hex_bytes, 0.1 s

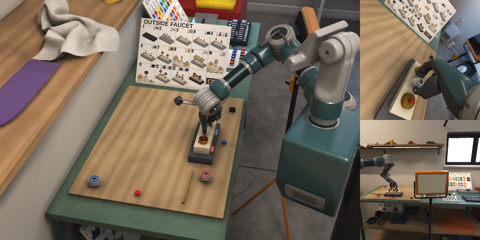R 96 1050 1342, 1 100 1, 20 -1 98, 30, tips 16 24 125, 24 69 125, 6 69 125, -10 40 65, -22 39 59. Base. Camera 1152, 0 60 80, 100 0 0

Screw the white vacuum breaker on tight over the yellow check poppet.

8118028067FF810555B38800800800800800800800800800800800800800800800800800800
